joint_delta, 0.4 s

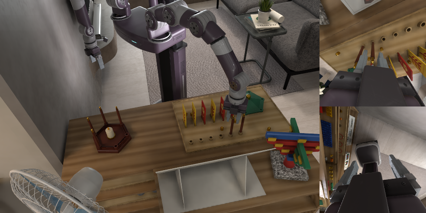R joints -13 27 29 122 1 1 12, 329 -117 170, 0 -1 -100, 0 -100 1, 94. L joints 88 66 10 60 0 43 -60, 85 718 129, -1 -1 -100, 47 -88 0, 32. Torso joints 781. Base. Camera 769 1152 996, -40 -60 -70, -77 63 -10

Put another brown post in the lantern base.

R499500500499498501503500 L500514504492499485502500 B500500500
